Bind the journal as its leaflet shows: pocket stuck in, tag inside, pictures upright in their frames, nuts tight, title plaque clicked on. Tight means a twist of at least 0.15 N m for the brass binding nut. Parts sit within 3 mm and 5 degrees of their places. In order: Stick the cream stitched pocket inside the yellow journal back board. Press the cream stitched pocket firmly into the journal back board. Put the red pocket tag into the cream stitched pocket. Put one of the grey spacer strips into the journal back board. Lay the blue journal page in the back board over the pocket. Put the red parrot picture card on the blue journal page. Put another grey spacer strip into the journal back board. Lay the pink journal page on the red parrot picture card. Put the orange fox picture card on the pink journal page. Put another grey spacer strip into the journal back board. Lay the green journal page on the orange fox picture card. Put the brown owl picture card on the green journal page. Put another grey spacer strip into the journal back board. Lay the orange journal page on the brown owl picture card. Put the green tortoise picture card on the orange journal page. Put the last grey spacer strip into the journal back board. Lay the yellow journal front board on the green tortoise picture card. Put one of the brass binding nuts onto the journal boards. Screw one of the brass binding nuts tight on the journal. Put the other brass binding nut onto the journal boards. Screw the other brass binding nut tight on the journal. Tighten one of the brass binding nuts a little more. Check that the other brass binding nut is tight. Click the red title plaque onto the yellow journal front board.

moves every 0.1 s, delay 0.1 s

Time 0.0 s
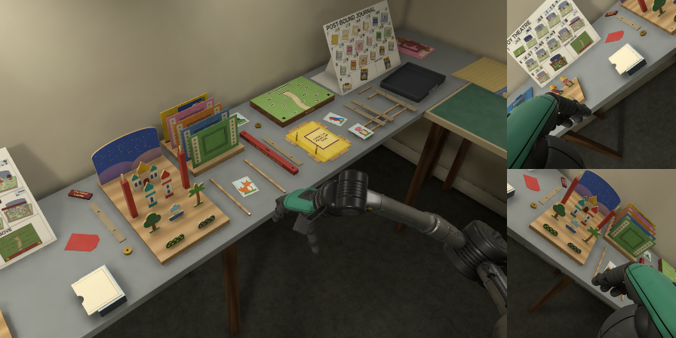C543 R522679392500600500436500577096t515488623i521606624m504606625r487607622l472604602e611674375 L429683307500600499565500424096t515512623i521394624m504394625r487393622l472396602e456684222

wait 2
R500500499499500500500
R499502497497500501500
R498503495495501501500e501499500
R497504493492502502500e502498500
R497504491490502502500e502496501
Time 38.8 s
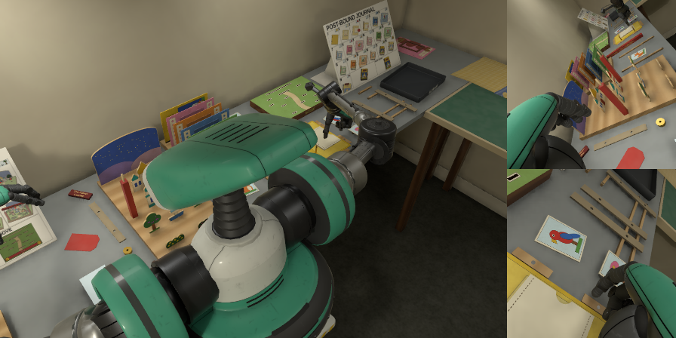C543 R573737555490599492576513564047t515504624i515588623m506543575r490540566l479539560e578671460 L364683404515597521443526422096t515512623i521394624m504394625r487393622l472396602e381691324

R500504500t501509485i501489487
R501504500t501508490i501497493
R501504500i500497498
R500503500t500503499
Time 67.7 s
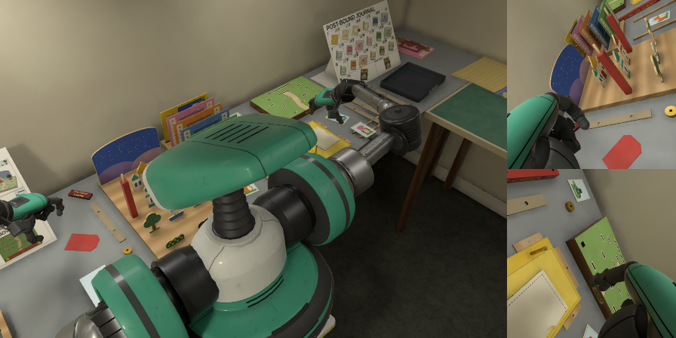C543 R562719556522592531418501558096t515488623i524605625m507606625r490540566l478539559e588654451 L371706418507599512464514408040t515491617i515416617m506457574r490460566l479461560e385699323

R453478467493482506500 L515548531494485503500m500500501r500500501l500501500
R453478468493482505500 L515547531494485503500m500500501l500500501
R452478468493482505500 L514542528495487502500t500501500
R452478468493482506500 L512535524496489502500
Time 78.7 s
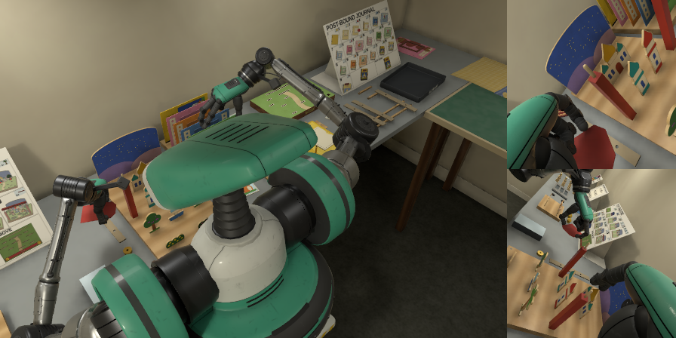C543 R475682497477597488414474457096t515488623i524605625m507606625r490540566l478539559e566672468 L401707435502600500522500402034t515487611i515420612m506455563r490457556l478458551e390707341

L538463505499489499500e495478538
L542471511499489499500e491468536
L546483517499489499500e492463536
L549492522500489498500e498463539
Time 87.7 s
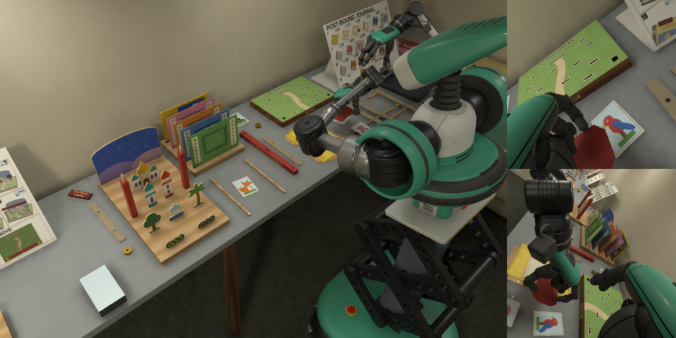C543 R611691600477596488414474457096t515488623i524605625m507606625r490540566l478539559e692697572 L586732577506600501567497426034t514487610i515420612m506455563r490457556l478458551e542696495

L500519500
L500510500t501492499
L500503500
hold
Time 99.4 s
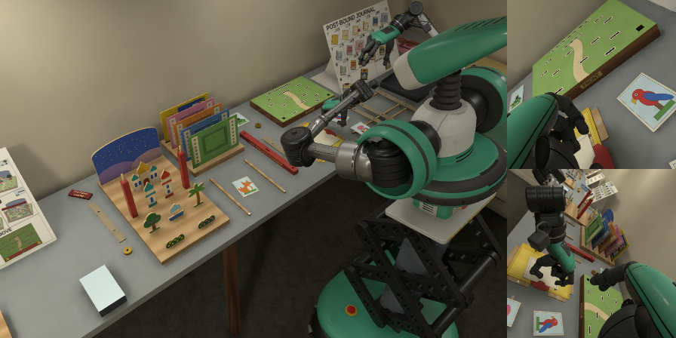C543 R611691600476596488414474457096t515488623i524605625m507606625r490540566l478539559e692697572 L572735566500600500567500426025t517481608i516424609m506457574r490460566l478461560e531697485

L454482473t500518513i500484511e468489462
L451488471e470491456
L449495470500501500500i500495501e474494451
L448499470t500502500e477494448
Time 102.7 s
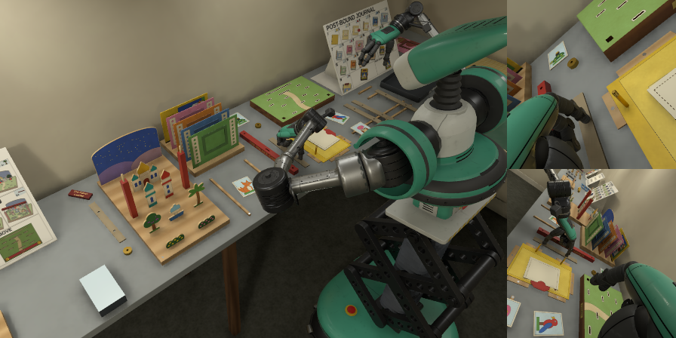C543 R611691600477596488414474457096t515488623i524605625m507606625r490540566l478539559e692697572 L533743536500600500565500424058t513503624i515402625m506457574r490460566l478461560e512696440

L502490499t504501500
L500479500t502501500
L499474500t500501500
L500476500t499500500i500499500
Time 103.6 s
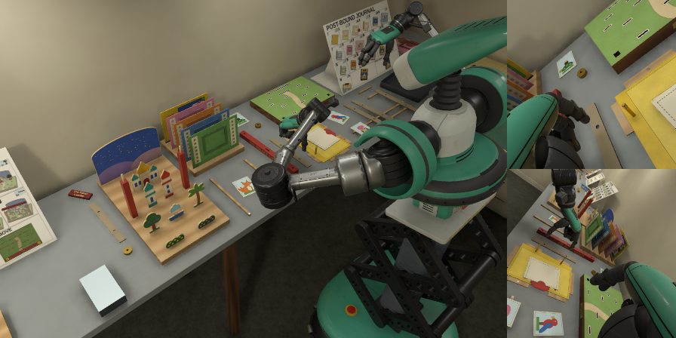C543 R611691600477596488414474457096t515488623i524605625m507606625r490540566l478539559e692697572 L533733536500600500565500424060t515504624i515402625m506457574r490460566l478461560e511693441

L500499500500501500500t500494500i501506500
L499500500500503500500t500491498i500512494e498495497
L499500499500509500500t500489492i500512491
L500501498500515500500t500488485i501511484
L501501498500522500500t500490485i501510488
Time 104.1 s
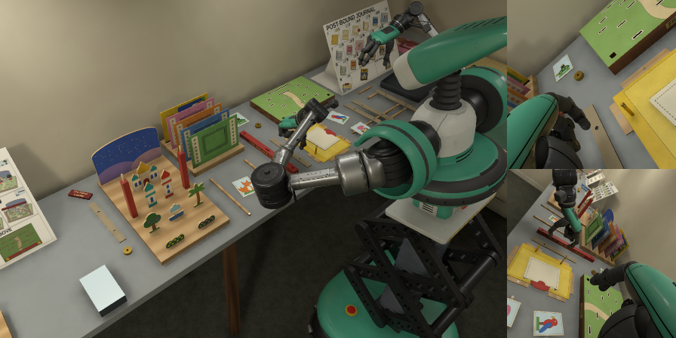C543 R611691600477596488414474457096t515488623i524605625m507606625r490540566l478539559e692697572 L533733536500600500558500419041t515492620i515416618m506457574r490460566l478461560e510692440

L500501498500527500500t501489489i501510492
L500501498500530500500t501488495i501510498
L500501498501530499500t501494498i501504498m500500499r500500499l501500499
L500502498501530499500t500500499i500501500m500500501r500499500l501500500
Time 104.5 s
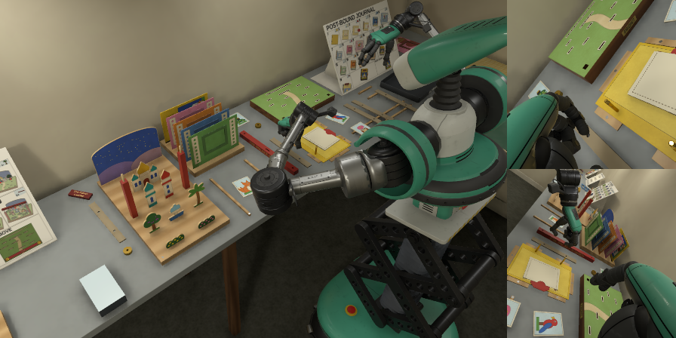C543 R611691600477596488414474457096t515488623i524605625m507606625r490540566l478539559e692697572 L533734535499600499529500404023t516480607i517428608m506457574r490460566l478461560e510690433

L500502498501530500500t501500500i500502500m500500501
L500501499500530500500i500502501r500500501
L499501499500531500500t500498500
L499501499500531500500t500496499i501504498m500500499r500500499
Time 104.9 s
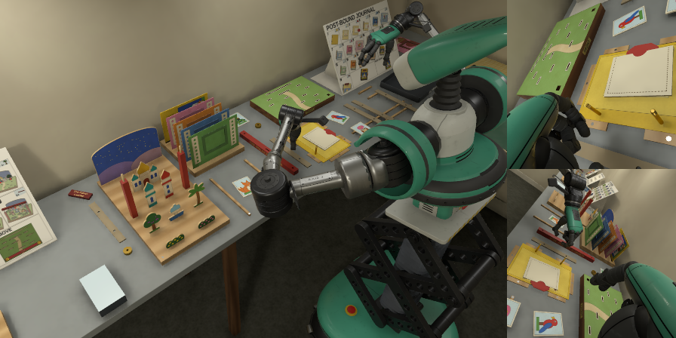C543 R611691600477596488414474457096t515488623i524605625m507606625r490540566l478539559e692697572 L534735535499600500487500401019t517478606i517431608m506457575r490460566l479461560e510688429

L500501498500530500500t500489497i502511495m500500497r500500497l500500498
L501501498500530500500t500499500i500501500m500500499r500500499l500499500e499500511
L500502498500529500500t500502501i499496502m500500501r500500501
L500501499500525500500l500500501
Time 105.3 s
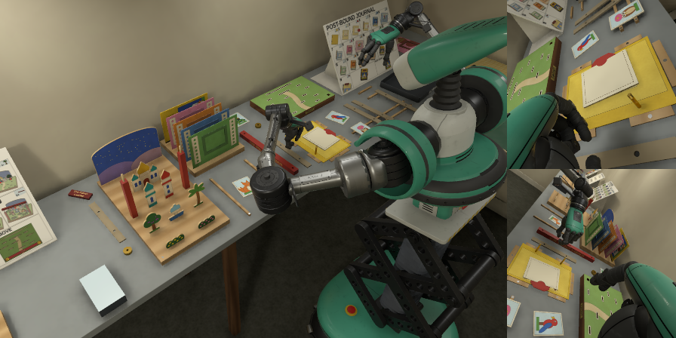C543 R611691600477596488414474457096t515488623i524605625m507606625r490540566l478539559e692697572 L533735534499600500443499418010t517472605i518436606m506457573r490460565l479461559e509688432

L500501499500520499500
L501501499500513500500
L500501499500507500500
hold
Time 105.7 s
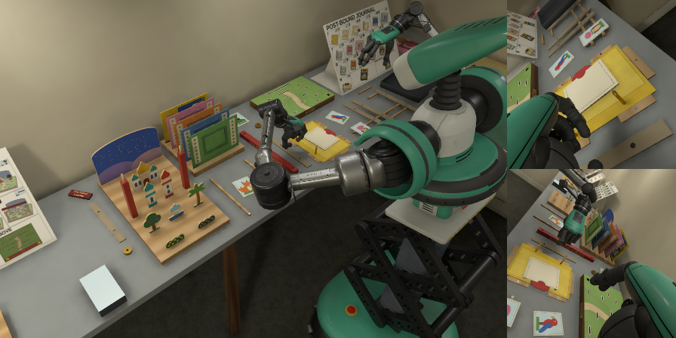C543 R611691600477596488414474457096t515488623i524605625m507606625r490540566l478539559e692697572 L534736534500600500424500434016t517475606i517432608m506457574r490460566l479461560e510690437

L500499500500501500500
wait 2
L500500500
L500504500
L500510500
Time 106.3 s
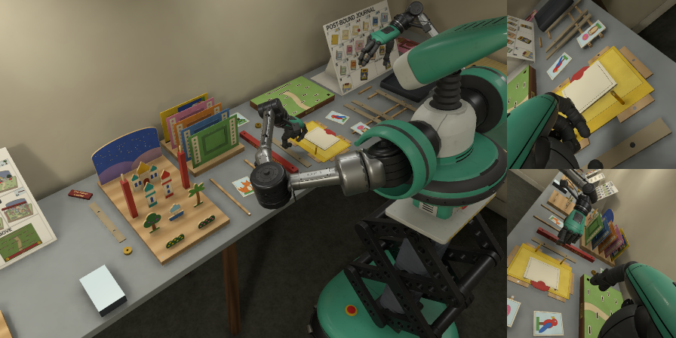C543 R611691600477596488414474457096t515488623i524605625m507606625r490540566l478539559e692697572 L534736534500600500423500436016t517475606i517432608m506457574r490460566l479461560e510690438

L500518501
L499524501
L500525500
L500520500
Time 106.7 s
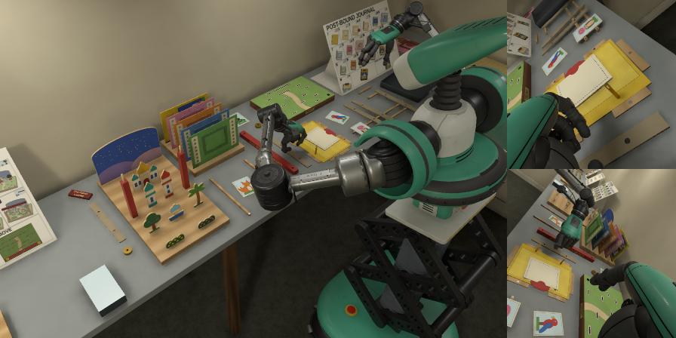C543 R611691600477596488414474457096t515488623i524605625m507606625r490540566l478539559e692697572 L533741534500600500423500436016t517475606i517432608m506457574r490460566l479461560e510692438

L500514500
L500508500
L500504500
hold
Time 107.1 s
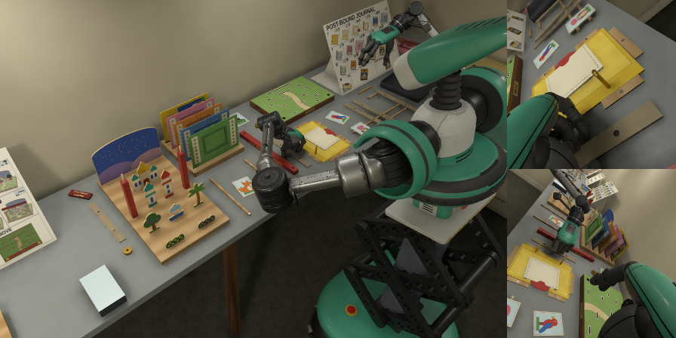C543 R611691600477596488414474457096t515488623i524605625m507606625r490540566l478539559e692697572 L533749534500600500423500436016t517475606i517432607m506457574r490460566l479461560e511695439

hold
L500502499t500495501i500504501
hold
Lt500496500i500504500
L500503499t500497500i500505500
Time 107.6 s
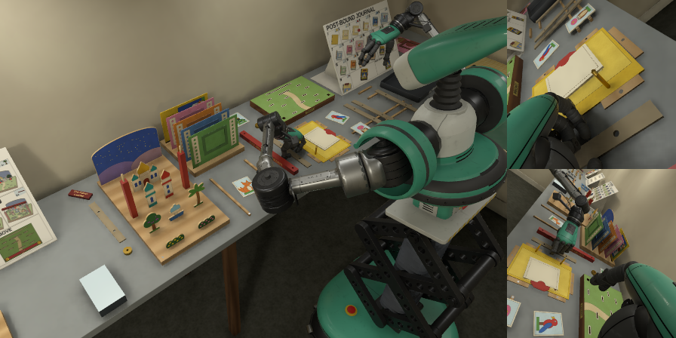C543 R611691600477596488414474457096t515488623i524605625m507606625r490540566l478539559e692697572 L533749534500600500423500436011t517472607i517435607m506457574r490460566l479461560e511695438

hold
Lt500501500i500500501
Lt500500499i500501499m500500499r500500499
Lt500498499i500502499m500500497r500500497l500500498
Lt501497499i501504499
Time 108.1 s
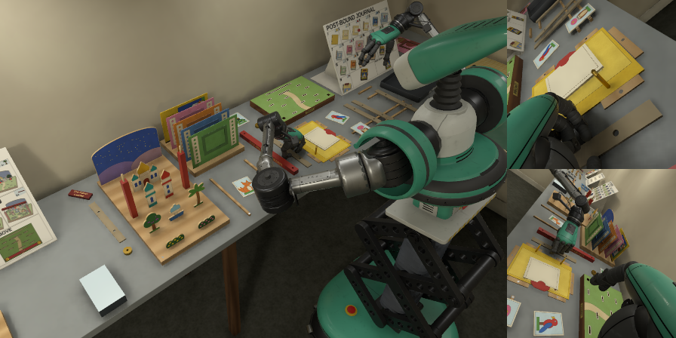C543 R611691600477596488414474457096t515488623i524605625m507606625r490540566l478539559e692697572 L534749534500600500423500436009t517471606i518437607m506457574r490460566l479461560e511695438

Lm500500497r500500497l501500497
Lt501497499m500500497r500500497
Li500505499m500500497l501499498
L500503499t500496498i500506498m500500497r500499497l500500498
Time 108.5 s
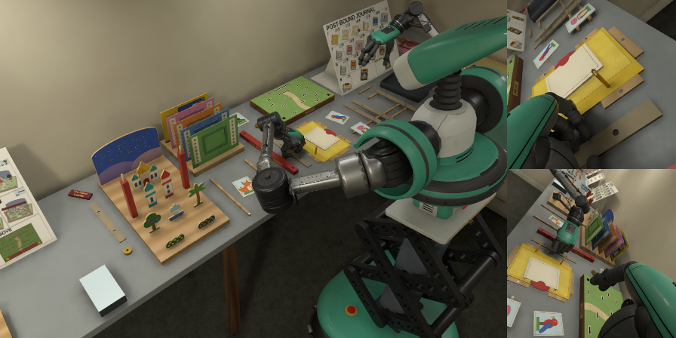C543 R611691600477596488414474457096t515488623i524605625m507606625r490540566l478539559e692697572 L533749534500600500423500436008t517470606i518437607m506456570r490460562l479461557e511695438

hold
Lt501495498i501507498m500500497r500499497l500500498
hold
Lm500500497r500499498l501499498
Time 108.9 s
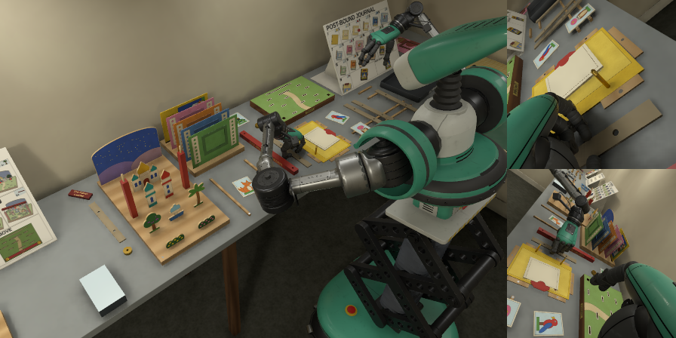C543 R611691600477596488414474457096t515488623i524605625m507606625r490540566l478539559e692697572 L533749534500600500423500436008t517470606i518437607m506456566r490459559l479460554e511695438

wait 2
L500502499m500499499r499499499l500499499
L500500499
L500496500
L501489500e498493501
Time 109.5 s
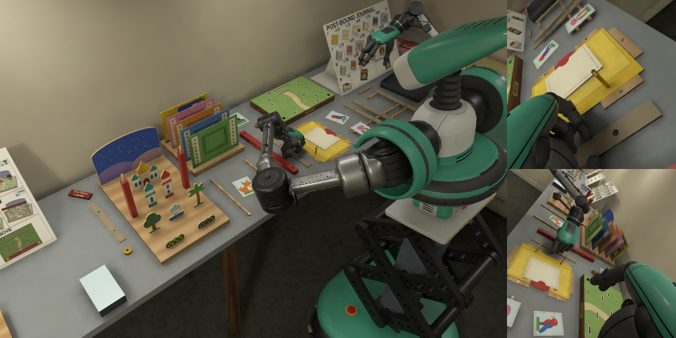C543 R611691600477596488414474457096t515488623i524605625m507606625r490540566l478539559e692697572 L533749534500600500423500436009t517470606i518437608m506456563r490458557l479459552e511695438

L503477501t500494497i501507497m500499499r500499499l500499499
L506468502
L512463505
L517463507
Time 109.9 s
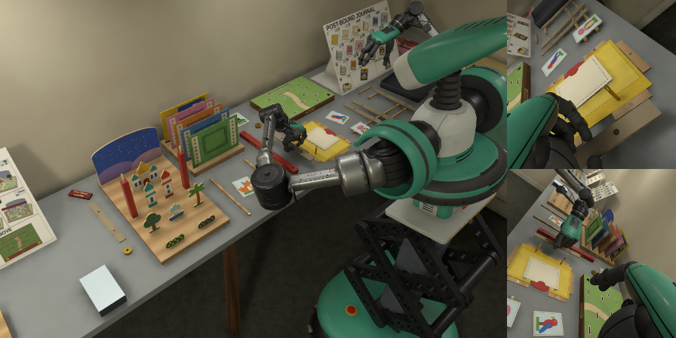C543 R611691600477596488414474457096t515488623i524605625m507606625r490540566l478539559e692697572 L535739535500600500423500436009t518470607i518437608m506455563r490457556l478458551e510692439

L523475510
L526490511500499499500
L524504510
L519511508e501503509
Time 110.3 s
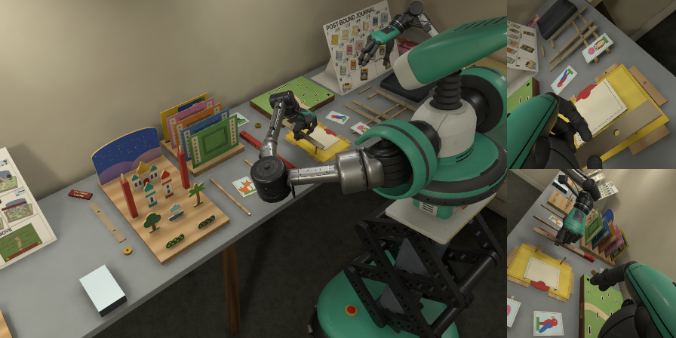C543 R611691600477596488414474457096t515488623i524605625m507606625r490540566l478539559e692697572 L544731539500600500424500435009t518470607i518437608m506455562r490457556l478458551e510690443

L512511505
L506506502
L502503500
hold
